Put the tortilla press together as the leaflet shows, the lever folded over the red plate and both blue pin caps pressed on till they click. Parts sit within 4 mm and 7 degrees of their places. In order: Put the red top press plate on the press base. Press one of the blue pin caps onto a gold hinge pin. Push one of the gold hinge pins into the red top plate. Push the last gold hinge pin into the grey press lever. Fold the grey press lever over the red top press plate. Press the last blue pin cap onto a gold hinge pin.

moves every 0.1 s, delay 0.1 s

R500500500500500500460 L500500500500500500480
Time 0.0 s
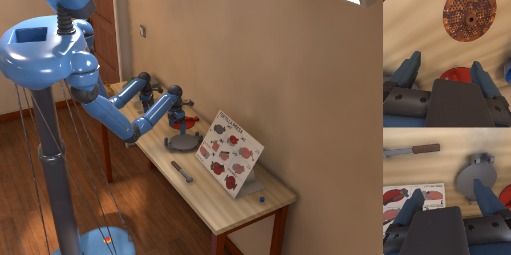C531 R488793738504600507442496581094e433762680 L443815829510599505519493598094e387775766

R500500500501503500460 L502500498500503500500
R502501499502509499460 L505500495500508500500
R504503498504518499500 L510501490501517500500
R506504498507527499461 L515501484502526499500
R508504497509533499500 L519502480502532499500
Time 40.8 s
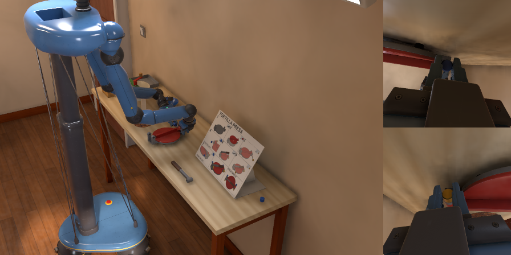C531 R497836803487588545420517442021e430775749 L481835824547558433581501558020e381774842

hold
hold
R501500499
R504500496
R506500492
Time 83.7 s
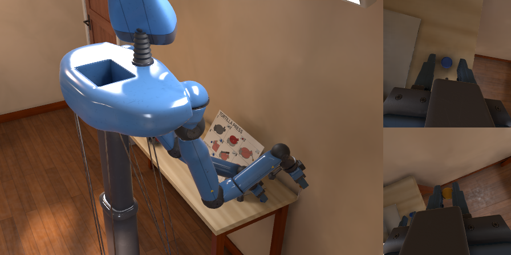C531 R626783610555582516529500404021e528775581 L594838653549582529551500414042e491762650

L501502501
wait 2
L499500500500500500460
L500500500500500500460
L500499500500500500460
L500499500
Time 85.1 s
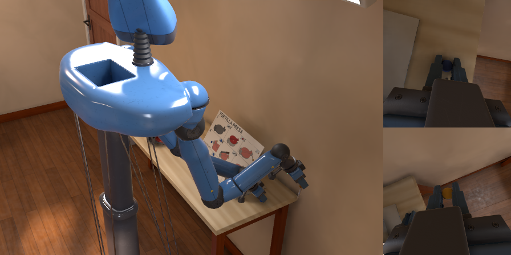C531 R626783610555582516529500404021e528775581 L594839654549582529551500414020e493760651

R485499496 L500489499499499500500
R476499493 L497482494496497501500
R470499491 L494477487492494501500
R473499492 L489477480485489501500
R481500495 L484480475479485502500
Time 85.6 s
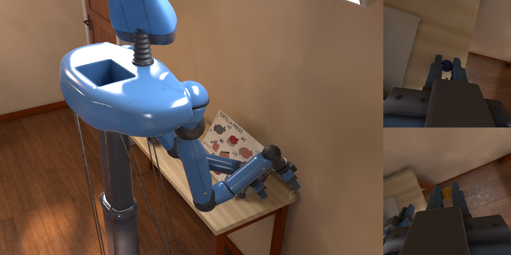C531 R616783607555582516529500404021e519777578 L593831650547585525557493418020e490763651

R491500498 L479484478476483503500
L475486484474482503500
R500500500 L471489493473481502500
L468490500473481502500
L466491507473481502500
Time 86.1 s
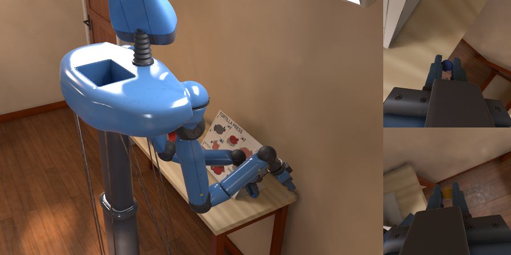C531 R612783606555582516529500404021e515777577 L580823641540592497580463452021e479769654

L464491513473481501500
L464492518473481501500
L464493521473481502500
L465494523473481502500
L466495525473482502500
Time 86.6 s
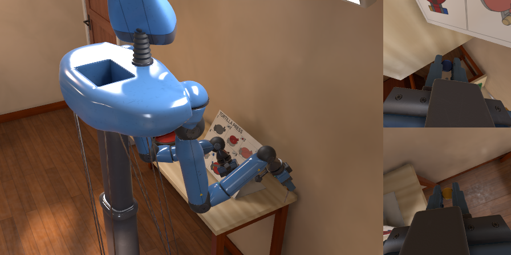C531 R612783606555582516529500404021e515777577 L560818649545583466589454505021e457777662

L468494526474482502500
L470494525474481503500
L474494522475482503500
L479494519477483503500
L486496514483487503500
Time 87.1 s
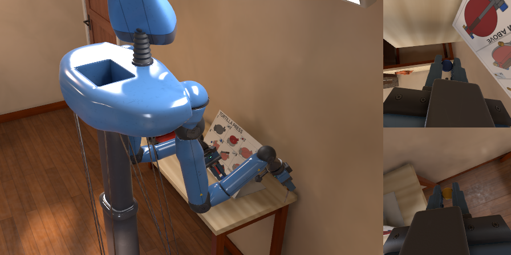C531 R612783606555582516529500404021e515777577 L544814662557563447580472554021e438778660

L492498508489492502500
L496499504494496501500
hold
L500500500
hold
hold
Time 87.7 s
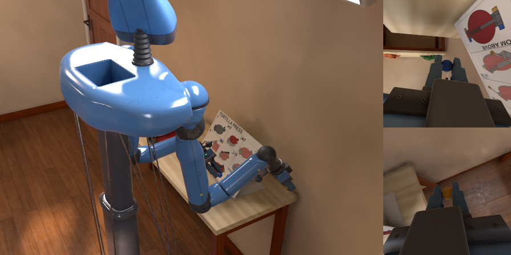C531 R612783606555582516529500404021e515777577 L540813666562556445574483565021e435778658

B500503500
B500508499
B499514499
B499520498
B498526498
B498531497
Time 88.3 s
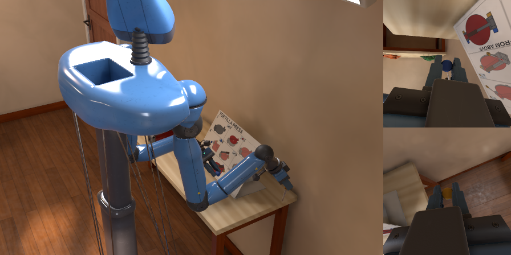C531 R609783609555582516529500404021e511777581 L538813669561557445574483565021e432778662

B498535497
B498540496
B498544496
B498548496
B497551496
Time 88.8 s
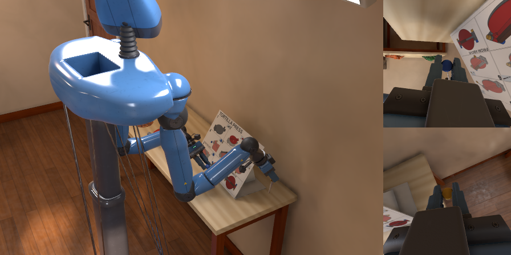C531 R596783623555582516527500404021e498777596 L525813684561557444575483564021e419778679

B497554495
B497557495
B497559495
B497560495
B497560495
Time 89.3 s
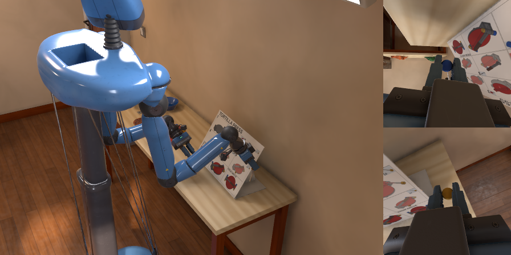C531 R577783645556582515526500403021e479777619 L507813707560556443576483563021e402778703

B497560494
B497560494
B497559495
B497558495
B497556495
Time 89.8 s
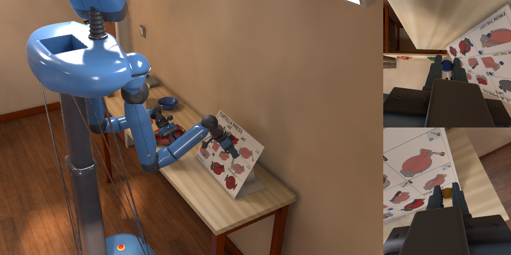C531 R557783668556582513524500403021e458777645 L489813732558556442577483561021e383778730

B497553496
B497549496
B497546496
B498542496
B498537496
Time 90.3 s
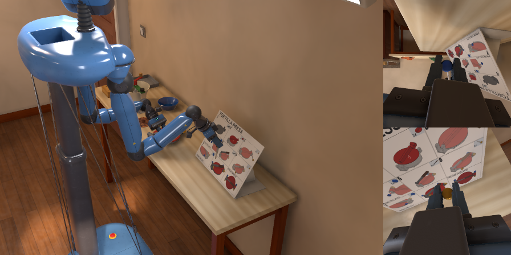C531 R540783689556582512522499402021e441777667 L473813754558556441578483560021e367778754

B498532497
B498528498
B499523498
B499517498
B500511499
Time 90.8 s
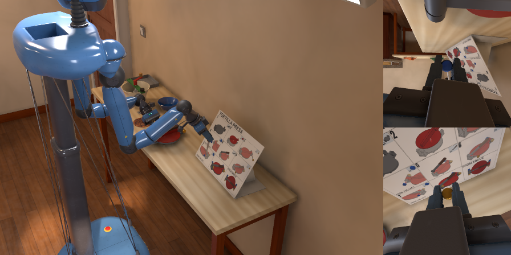C531 R530783702556582512521499402021e431777680 L464813767557556440579483559021e358778768

hold
hold
hold
hold
hold
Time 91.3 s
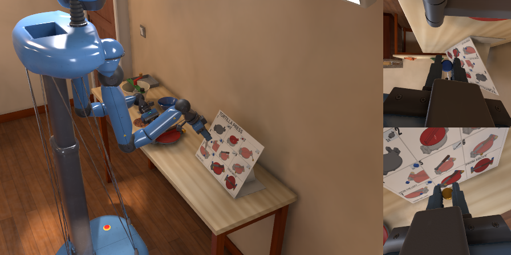C531 R529783703556582512521500402021e429777683 L463813769557556440579483559021e357778770

hold
hold
hold
hold
R495504503502502503500 L494500506
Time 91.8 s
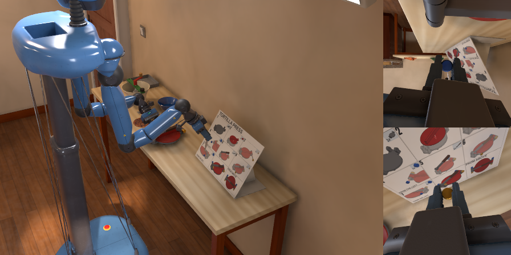C531 R529783704556582512521500402021e429777683 L462813769557556440579483559021e357778770

R488509509504505507500 L486500515
R478517518506508513500 L475501527500501500500
R469524526509511518500 L465502537
R463527530511513520500 L461505541
R461529531512514522500 L463509538501500500500
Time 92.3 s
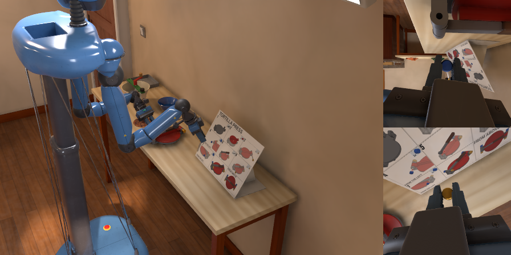C531 R520790711542590514508512401021e429778683 L452814780556556440579483558021e355778767

R461530532512514523500 L472510528
R461530532512514524500 L483508517
R461529532513514524500 L492504508
R461528533513515523500
R461527534512515523500
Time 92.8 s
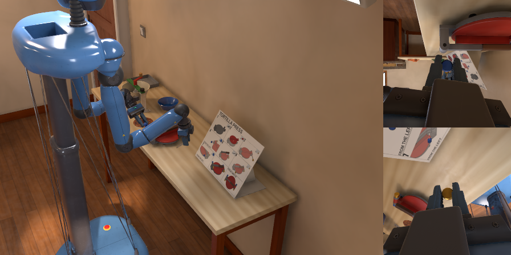C531 R498807728507596528472528408021e425778683 L439818793557557440579483558021e356778766

R461526534513514523500
R461526534513515523500
R463525534513515523500
R465524532512514521500 L500500500
R470521528511513519500
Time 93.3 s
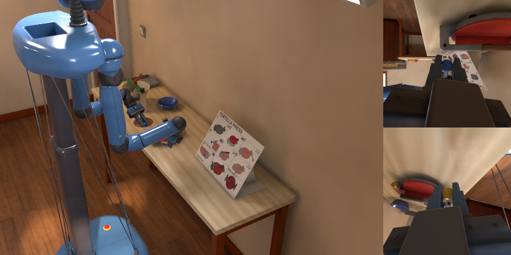C531 R477822746477584550436526428021e419778681 L439818793556557440579483558021e356778766

R477515521508509515500
R486509514506506509500
R494504507503503504500
hold
hold
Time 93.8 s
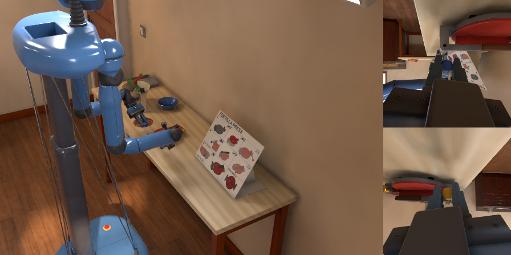C531 R466829756468570564421517441021e416778679 L439818793556557440579483558021e356778766

R500500499
hold
hold
R499499502501501500500
R497499504
R495500506
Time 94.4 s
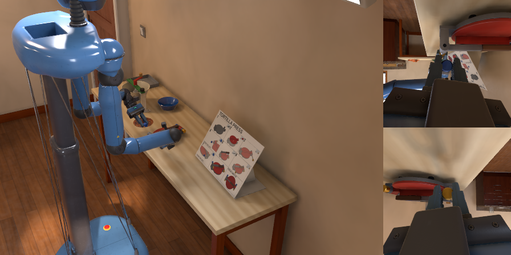C531 R465829757468570565420518442021e416778679 L439818793556557440579483558021e356778766

R495500507
R495500506
R496499505
hold
hold
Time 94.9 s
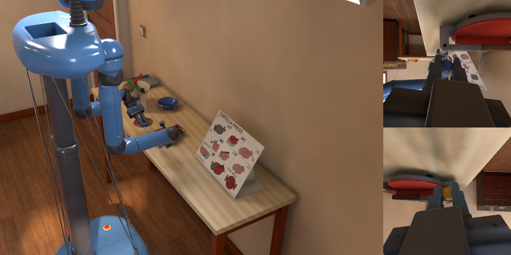C531 R463829760468570565420518442021e415778679 L439818793556557440579483558021e356778766

hold
R498500503 L500505500
R495500507 L500511500
R491499512 L499518501
R489499516500499500500 L499523501
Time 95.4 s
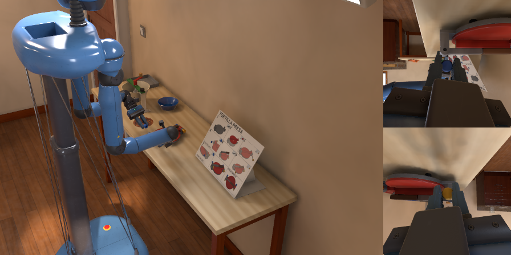C531 R462829762468570565420517442021e415778679 L439821793556557440579483558021e357778766

R487499517 L499520501
R487499517500500500500 L500514500
R489500514 L500507500
R492499511
R496499506
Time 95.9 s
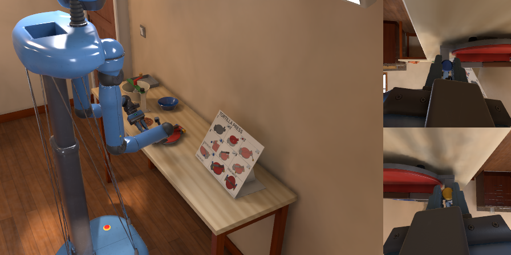C531 R455829771468570564421517442021e416778679 L439829793556557440579483558021e358778767

hold
hold
hold
R500500499500500500510
hold
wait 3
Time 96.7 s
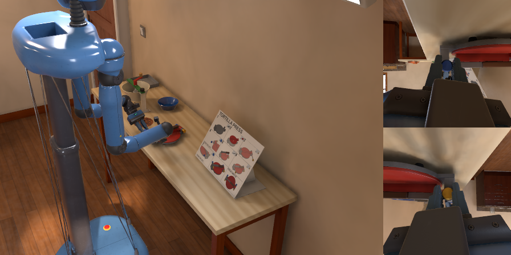C531 R454829772468570564421517442026e416778679 L439829793556557440579483558021e357778767

hold
R501500498
R504500494
R506499491
R507499490
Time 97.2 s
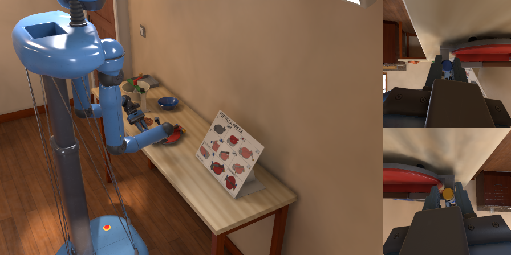C531 R456829770468570564421517442031e416778679 L439829794556557440579483558021e357778767

R506500492
hold
hold
R499500500500500500469
hold
hold
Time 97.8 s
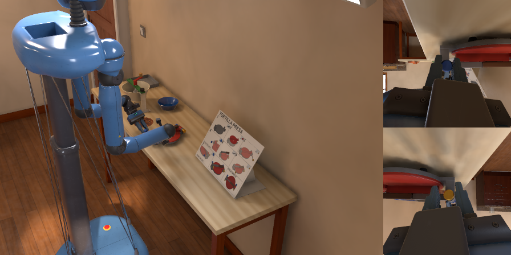C531 R457829767468570564421517442031e416778679 L439829794556557440579483558021e358778767

hold
hold
hold
hold
hold
hold
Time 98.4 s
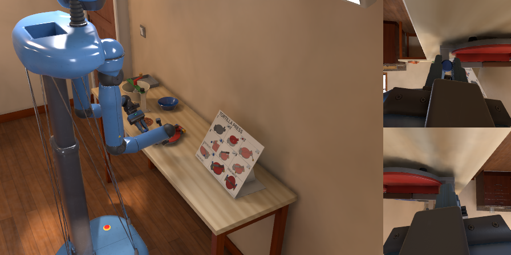C531 R457829767468570564421517442000e416778679 L439829793556557440579483558021e357778767

R499500503 L501500499
R497501505 L502500497
R496501505 L503500496499500500500
R497500504 L503500495
L503500495
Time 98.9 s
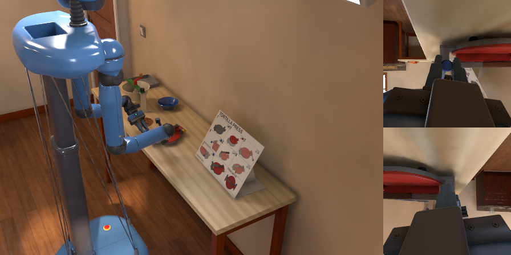C531 R456830769468570564421517442000e416778679 L440829792556556440579483558021e357778767

L503500495
L503499496
L502499497
hold
hold
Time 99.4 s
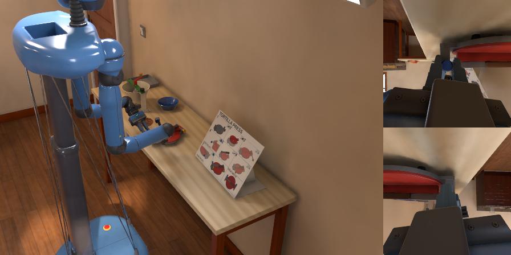C531 R456830770468570564421517442000e416778679 L441829790556556440579483558021e357778767

L500500500
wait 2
L502500497
L503500495
R499500502 L503500495
R497500503 L503499496
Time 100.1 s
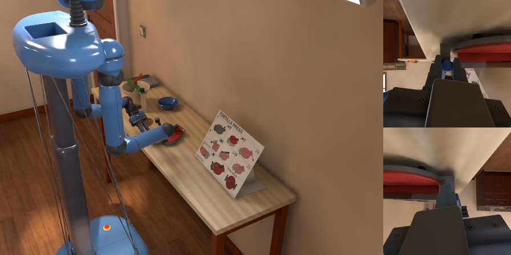C531 R456830770468570564421517442000e416778679 L442829789556556440579483558021e357778767

R496499505 L503499495
R496499506 L504500494
R496500506501500501500
R496500505
R498500503 L502500496
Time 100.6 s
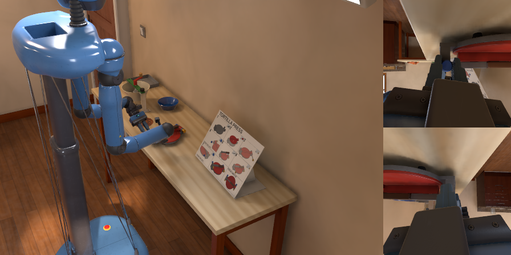C531 R456830770469570564420517442000e416778679 L442829789556557440579483558020e356778767

R500500500 L500500499
R502500497 L499500500
R503500494 L499500501
R502500495 L499500502
hold
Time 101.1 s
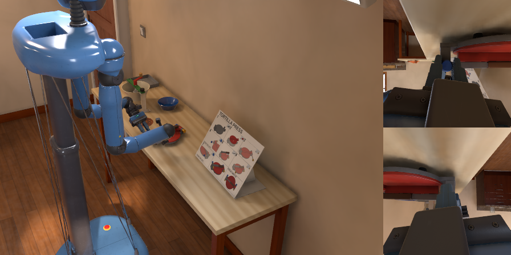C531 R457830768468570564420517442000e416778679 L442829789556556439579483558020e356778767

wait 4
R500499501
hold
hold
hold
L500500500
hold
hold
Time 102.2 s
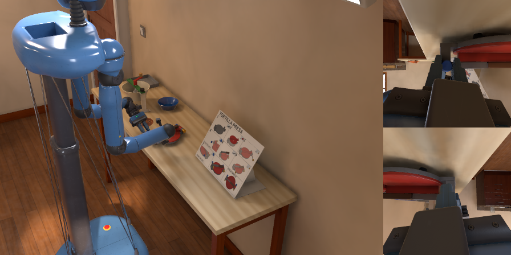C531 R457830768468569564420517442000e416778679 L442829789556556440579483558020e356778767

hold
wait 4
L500500500500500500512
hold
hold
hold
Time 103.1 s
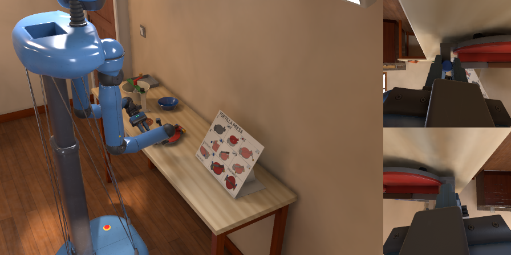C531 R457830768468570564420517442000e416778679 L442829789556556440579483558021e356778767

hold
hold
R500499500 L499499500
R500495499 L497498503
R501488497 L495495507
R501480494500498498500 L492488510501501500500
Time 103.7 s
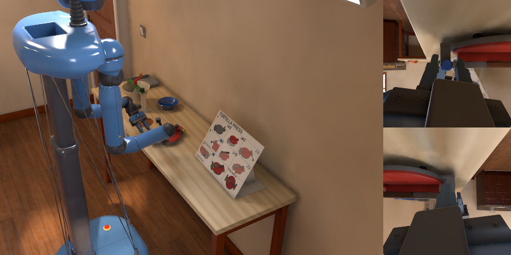C531 R457828768468570564420517442000e416778679 L441829790556556440579483558032e356778767

R499474492500495494540 L491480511503502499540
R494472491500490489540 L492473509508506498540
R490473490500484484540 L494470506514511497540
R487474490499480480540 L496471503520516496540
R487475490500478478540 L498473502525519495536
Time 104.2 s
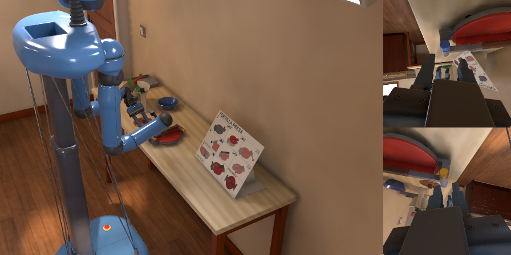C531 R455814763471576559438532429028e413778676 L437816794551564443585471544051e356778766

R487478490500478479540 L499475503525520494500
R488481491500480481531 L499478503523518495500
R492486494500486486500 L499484502517513496500
R495491497500492492500 L499490501510508497500
R498496499500496496500 L500496500505504499500
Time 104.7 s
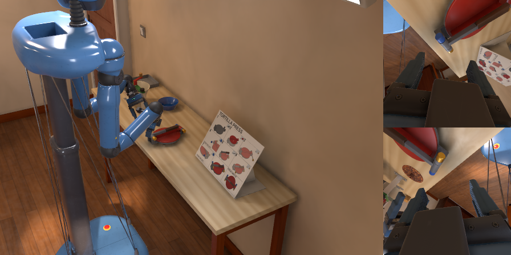C531 R449804758480584550478546414080e410778672 L437804796542581458589454502080e356778767

hold
R500500500
hold
L500499500
hold
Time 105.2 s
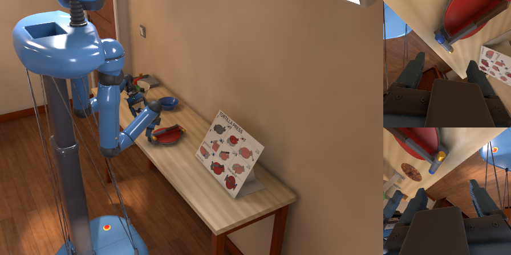C531 R449803758481584550481547414080e410778671 L437804796541582460589454498080e356778767

hold
hold
hold
hold
hold
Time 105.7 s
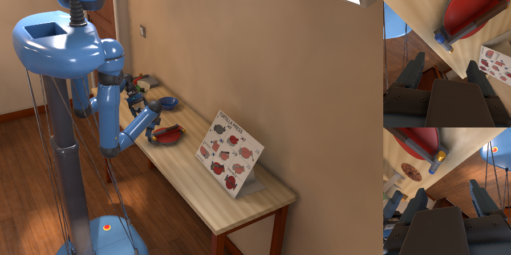C531 R449803758481584550481547414080e410778671 L437804796541582460589454498080e356778767

hold
hold
hold
hold
hold
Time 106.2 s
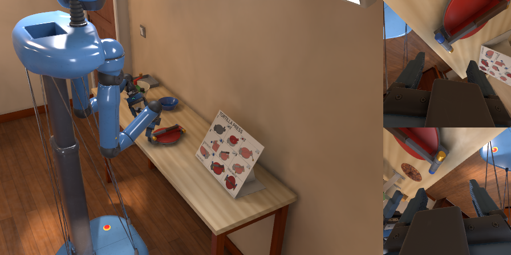C531 R449803758481584550481547414080e410778671 L437804796541582460589454498080e356778767

done
